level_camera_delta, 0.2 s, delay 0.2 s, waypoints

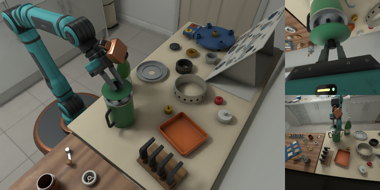R -121 542 542, 51 75 -42, 64 0 77, 25. Base. Camera 765, -3 74 67, 100 5 0

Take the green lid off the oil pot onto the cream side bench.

R500500502500500500497 B498478500
